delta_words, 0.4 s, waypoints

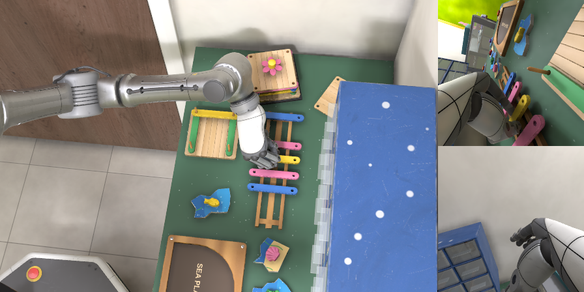R -61 951 99, 58 63 53, 76 -17 -63, 104, tips 9 -10 133, 25 112 135, 7 113 135, -11 113 131. L 31 1325 583, 56 82 -7, 13 0 99, 3, tips 16 -36 134, 17 -63 136, 7 -47 76, -11 -44 67. Base. Camera 1348, -7 90 42, 100 7 0

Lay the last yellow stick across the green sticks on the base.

R right 0 L left 28 up 40 away 6 close 3t501491497i501508497m500500495r500499495 B500500500
